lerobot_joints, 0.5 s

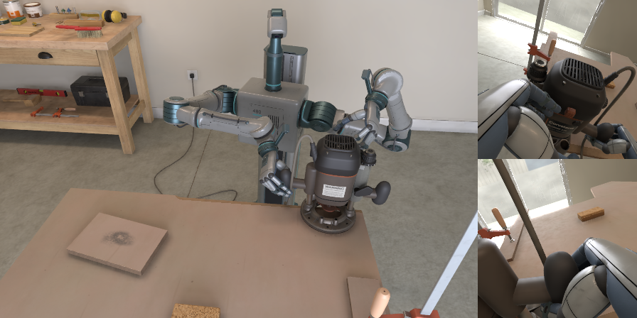R joints 105 19 89 111 27 71 -59, 496 203 853, 17 79 -59, 98 -21 0, 20, tips 15 23 121, 18 58 122, 3 57 124, -12 50 120, -28 52 107. L joints 149 107 91 128 -39 -111 122, 366 319 994, 37 -72 -59, -81 -56 17, 65, tips 15 -7 122, 20 -84 123, 4 -88 123, -12 -89 120, -28 -90 104. Torso joints 527. Camera 1284 367 1564, -74 -31 -60, -38 93 -2
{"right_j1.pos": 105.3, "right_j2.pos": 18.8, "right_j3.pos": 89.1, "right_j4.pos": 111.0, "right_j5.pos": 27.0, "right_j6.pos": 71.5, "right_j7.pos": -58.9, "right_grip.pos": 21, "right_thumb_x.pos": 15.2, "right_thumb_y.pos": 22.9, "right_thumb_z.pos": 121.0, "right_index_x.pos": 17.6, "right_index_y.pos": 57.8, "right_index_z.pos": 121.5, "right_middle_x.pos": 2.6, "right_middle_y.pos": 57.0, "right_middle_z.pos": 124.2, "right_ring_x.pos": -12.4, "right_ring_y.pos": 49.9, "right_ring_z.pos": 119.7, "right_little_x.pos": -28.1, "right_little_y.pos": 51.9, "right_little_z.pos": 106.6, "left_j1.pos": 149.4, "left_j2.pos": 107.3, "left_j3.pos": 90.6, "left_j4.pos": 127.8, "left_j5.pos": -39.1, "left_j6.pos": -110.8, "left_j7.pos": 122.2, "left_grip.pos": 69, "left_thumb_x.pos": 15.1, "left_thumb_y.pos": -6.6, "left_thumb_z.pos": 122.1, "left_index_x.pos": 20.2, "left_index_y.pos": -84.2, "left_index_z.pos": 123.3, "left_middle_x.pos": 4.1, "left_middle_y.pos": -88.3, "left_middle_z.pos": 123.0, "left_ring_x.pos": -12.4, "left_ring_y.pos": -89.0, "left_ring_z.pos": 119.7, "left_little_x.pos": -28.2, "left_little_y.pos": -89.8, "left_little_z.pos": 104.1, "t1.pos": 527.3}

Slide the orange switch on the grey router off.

{"right_j1.pos": 105.3, "right_j2.pos": 18.9, "right_j3.pos": 89.2, "right_j4.pos": 111.0, "right_j5.pos": 27.3, "right_j6.pos": 71.4, "right_j7.pos": -59.1, "right_grip.pos": 4, "right_thumb_x.pos": 19.5, "right_thumb_y.pos": 59.2, "right_thumb_z.pos": 105.9, "right_index_x.pos": 20.2, "right_index_y.pos": 36.1, "right_index_z.pos": 112.8, "right_middle_x.pos": 4.8, "right_middle_y.pos": 42.7, "right_middle_z.pos": 117.2, "right_ring_x.pos": -11.5, "right_ring_y.pos": 43.9, "right_ring_z.pos": 116.8, "right_little_x.pos": -28.0, "right_little_y.pos": 51.6, "right_little_z.pos": 107.0, "left_j1.pos": 149.4, "left_j2.pos": 107.5, "left_j3.pos": 90.9, "left_j4.pos": 128.0, "left_j5.pos": -38.7, "left_j6.pos": -111.1, "left_j7.pos": 122.5, "left_grip.pos": 74, "left_thumb_x.pos": 14.9, "left_thumb_y.pos": -6.4, "left_thumb_z.pos": 122.0, "left_index_x.pos": 21.6, "left_index_y.pos": -92.0, "left_index_z.pos": 122.2, "left_middle_x.pos": 4.0, "left_middle_y.pos": -88.4, "left_middle_z.pos": 123.0, "left_ring_x.pos": -12.5, "left_ring_y.pos": -88.8, "left_ring_z.pos": 119.7, "left_little_x.pos": -28.3, "left_little_y.pos": -90.5, "left_little_z.pos": 104.0, "t1.pos": 527.3}
